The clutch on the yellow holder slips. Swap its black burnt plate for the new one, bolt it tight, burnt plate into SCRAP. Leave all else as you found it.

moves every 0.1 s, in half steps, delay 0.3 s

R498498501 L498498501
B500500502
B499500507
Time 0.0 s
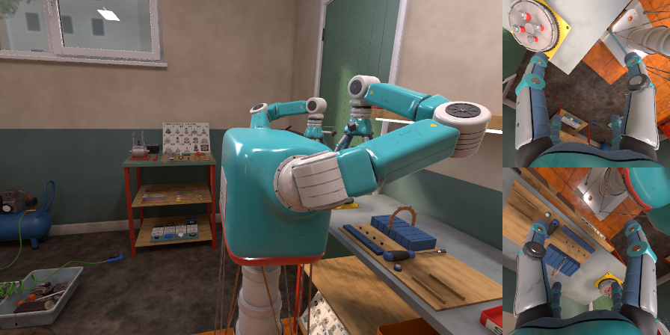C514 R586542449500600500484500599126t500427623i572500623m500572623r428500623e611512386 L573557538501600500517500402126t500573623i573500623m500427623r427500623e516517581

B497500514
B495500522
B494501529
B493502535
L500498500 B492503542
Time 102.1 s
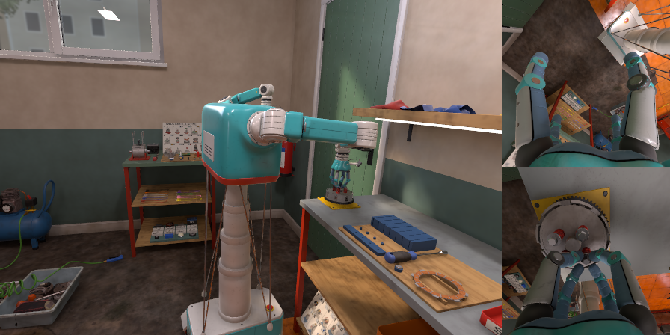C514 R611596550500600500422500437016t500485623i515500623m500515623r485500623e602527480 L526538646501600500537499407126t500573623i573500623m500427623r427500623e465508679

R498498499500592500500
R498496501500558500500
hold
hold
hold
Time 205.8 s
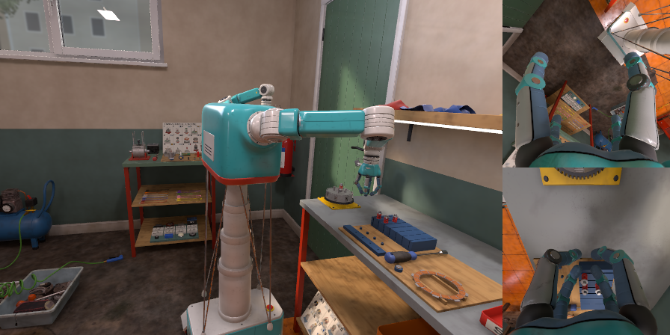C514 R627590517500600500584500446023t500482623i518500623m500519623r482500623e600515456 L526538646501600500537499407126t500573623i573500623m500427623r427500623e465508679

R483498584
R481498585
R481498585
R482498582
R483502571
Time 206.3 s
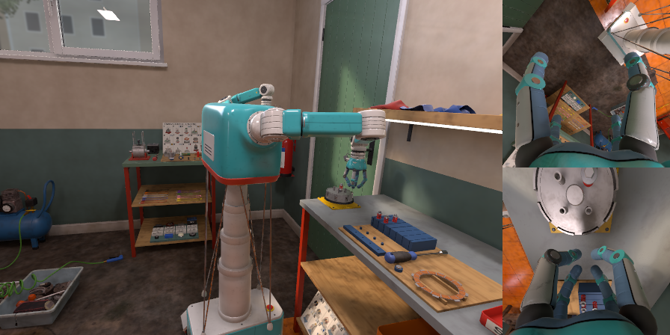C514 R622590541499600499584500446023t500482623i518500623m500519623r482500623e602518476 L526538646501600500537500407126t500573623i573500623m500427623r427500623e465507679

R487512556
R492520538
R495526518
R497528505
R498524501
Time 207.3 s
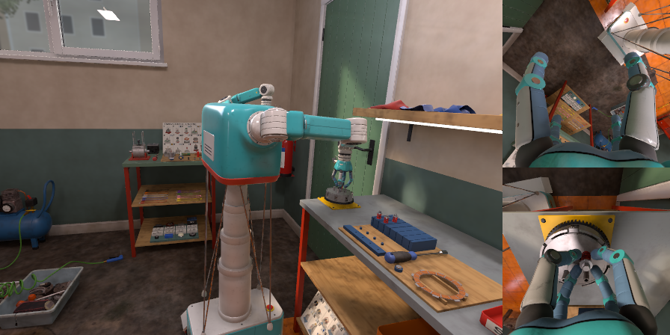C514 R618599562500600500584500446023t500482623i518500623m500519623r482500623e599526495 L526538646501600500537499407126t500573623i573500623m500427623r427500623e465507679

Rt500504500i496500501m500497501r503500501
Rt500505500i496500501m500496501
Rt500505500i495500500m500496500r504500501
Rt500502500i497500499r501500500
Rt500505497i492500496m500492496r506500497
Rt500506497i490500495m500490496r508500496
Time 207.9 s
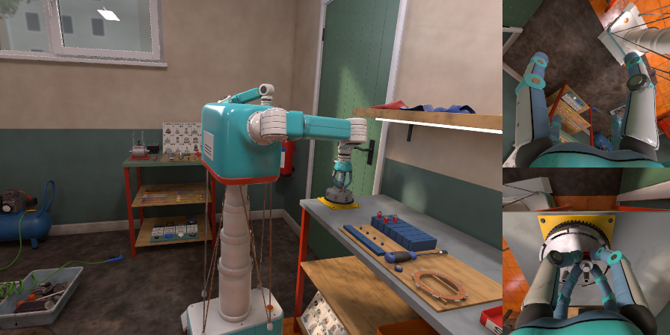C514 R618599562500600500584500446016t500486623i515500624m500516624r485500623e599526495 L526538645501600500537499407126t500573623i573500623m500427623r427500623e465508679

Rt500504498i493500497m500494498r505500498
Ri495500498
hold
hold
R499494498
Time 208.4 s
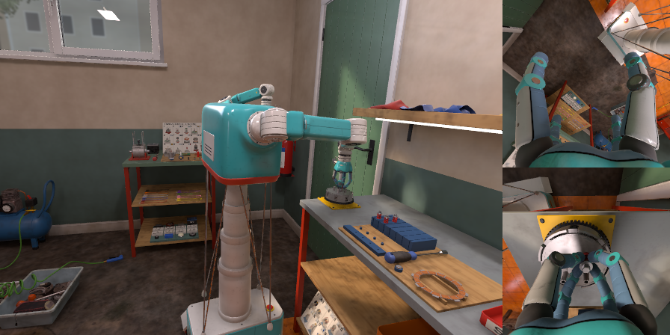C514 R618599562500600500584500446012t500488622i513500623m500514623r487500622e599526495 L526538646501600500537499407126t500573623i573500623m500427623r427500623e465507679

R499490498
R498480501
R499472498
R502464493
R504462484
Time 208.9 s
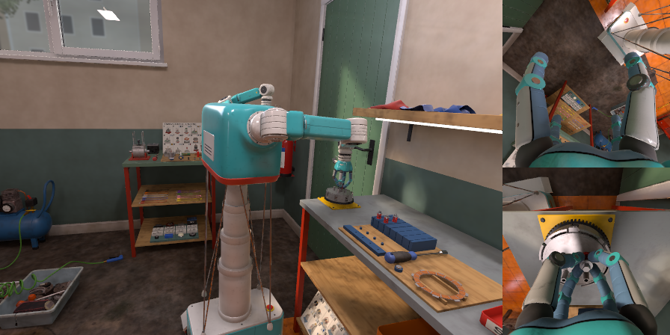C514 R618598561500600500584500447012t500488623i513500623m500514623r487500622e599525495 L526538646501600500537499407126t500573623i573500623m500427623r427500623e465508679

R510468464e509472466
R517476443
R524486424
R527496413
R530498408
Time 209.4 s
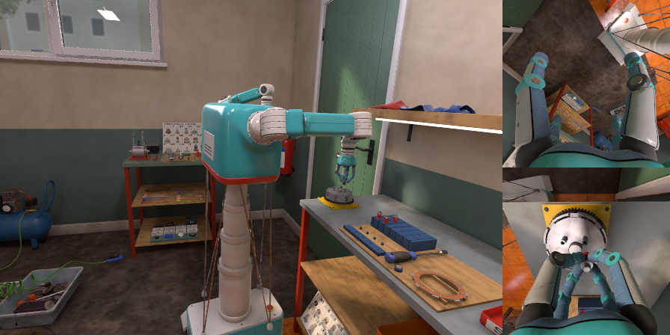C514 R621590554500600500584500446012t500488623i513500623m500514623r487500622e601518487 L526538646501600500537499407126t500573623i573500623m500427623r427500623e465507679

R529500406
R529498406
R529498406t500503499m499494497
R529498406
R529500406
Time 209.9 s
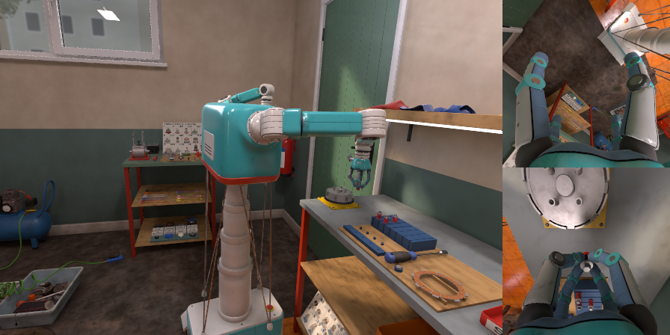C514 R629590529500600500584500447012t500488623i513500623m500514623r487500622e602517465 L526538646501600500537499407126t500573623i573500623m500427623r427500623e465507679

R528502411
R528504415
R525510422
R522516431
R516526448
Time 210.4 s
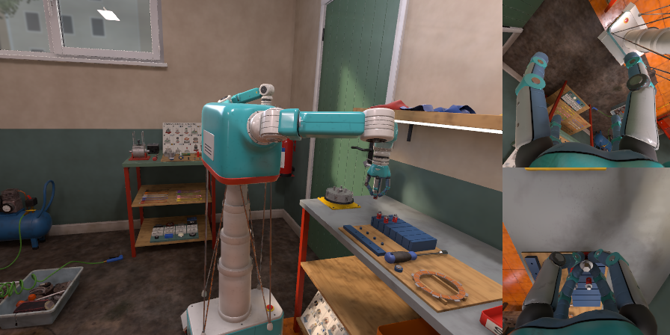C514 R637591503500600500584500447012t500487623i513500623m500513623r487500622e598516447 L526538645501600500537499407126t500573623i573500623m500427623r427500623e465507679

R510534464
R506534477
R501532489
R499526498e505510509
R498518501
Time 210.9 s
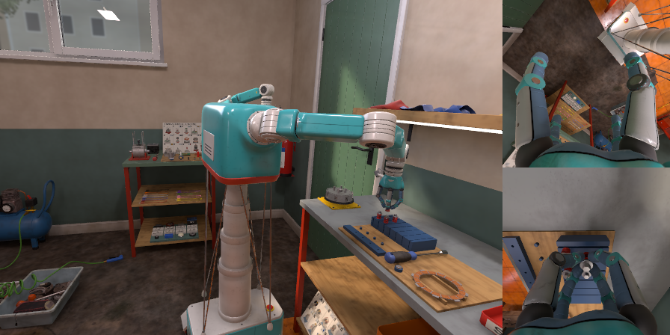C514 R641599490500600500584500446012t500487623i513500623m500513623r487500622e596520441 L526538645501600500537499407126t500573623i573500623m500427623r427500623e465507679

R498506501
R498502499
hold
hold
Rt500502499i496500499m499496498r504500498
